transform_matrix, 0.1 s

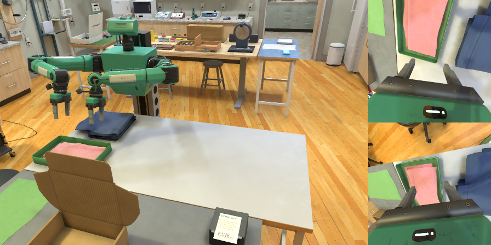R 663 -113 184, 25 0 -97, -97 1 -25, 75. L 666 105 184, 26 0 -96, -96 1 -26, 76. Base. Camera 1767 955 854, -83 -28 -47, -30 95 -3
right matrix: -0.010 -0.968 0.252 0.663 -1.000 0.009 -0.005 -0.113 0.002 -0.252 -0.968 0.184; gripper: 0.075
left matrix: -0.009 -0.965 0.263 0.666 -1.000 0.008 -0.003 0.105 0.001 -0.263 -0.965 0.184; gripper: 0.076
base: 0.000 0.000 0.000

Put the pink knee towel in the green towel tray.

right matrix: -0.009 -0.982 0.191 0.659 -1.000 0.008 -0.006 -0.114 0.005 -0.191 -0.982 0.206; gripper: 0.084
left matrix: -0.009 -0.978 0.209 0.662 -1.000 0.009 0.000 0.105 -0.002 -0.209 -0.978 0.207; gripper: 0.084
